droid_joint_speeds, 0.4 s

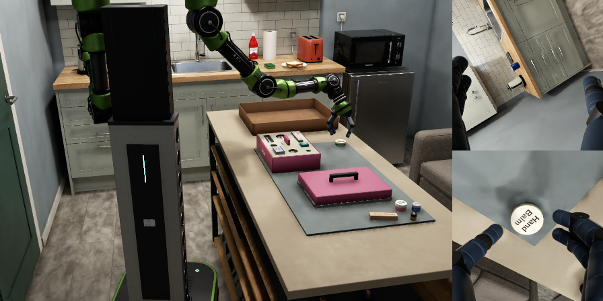R joints 65 36 55 -36 -72 -115, 289 -818 70, -1 1 -100, 56 83 0, 57, tips 0 -37 145, 12 36 147, -12 36 147. L joints 26 -3 142 0 -109 -48, 500 349 307, 89 -10 -45, -36 45 -81, 126, tips 0 75 145, 12 -74 147, -12 -74 147. Torso joints 747. Base. Camera -1789 -431 827, 92 7 -38, 6 -100 -2

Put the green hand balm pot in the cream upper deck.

[0.00, 0.04, -0.12, -0.02, 0.07, 0.05, 0.55, 0.000, 0.000, 0.000, 0.000, 0.000, 0.000, 0.000, 0.000, 0.000, 0.00, 0.00, 0.00, 0.00, 0.00, 0.00, 0.00, 0.000, 0.000, 0.000, 0.000, 0.000, 0.000, 0.000, 0.000, 0.000, 0.000, 0.000, 0.000, 0.000]
